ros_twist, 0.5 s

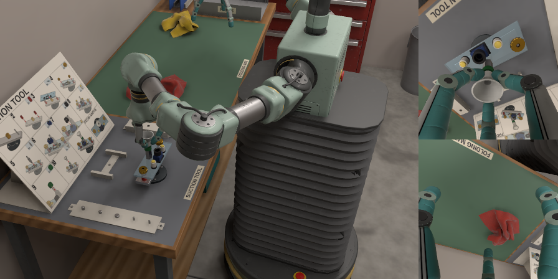R 409 -192 1059, 0 0 -100, 0 100 0, 142, tips 0 -82 147, 71 41 147, -71 41 147. L 398 401 927, 0 1 -100, -10 100 1, 12, tips 0 14 145, 14 -7 146, -11 -6 145. Base. Camera -156 1327 1784, 28 -73 -63, -93 -36 0

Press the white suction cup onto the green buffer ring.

right_twist: {linear: {x: 0.000, y: -0.001, z: 0.000}, angular: {x: 0.00, y: 0.00, z: 0.00}}
right_gripper: {position: 0.142}
right_thumb: {thumb_x: 0.000, thumb_y: 0.000, thumb_z: 0.000}
right_index: {index_x: 0.000, index_y: 0.000, index_z: 0.000}
right_middle: {middle_x: 0.000, middle_y: 0.000, middle_z: 0.000}
left_twist: {linear: {x: 0.001, y: 0.001, z: 0.005}, angular: {x: 0.02, y: 0.00, z: 0.00}}
left_gripper: {position: 0.000}
left_thumb: {thumb_x: 0.000, thumb_y: 0.000, thumb_z: 0.000}
left_index: {index_x: -0.003, index_y: -0.002, index_z: 0.001}
left_middle: {middle_x: 0.001, middle_y: 0.003, middle_z: -0.003}
cmd_vel: {linear: {x: 0.000, y: 0.000}, angular: {z: 0.000}}
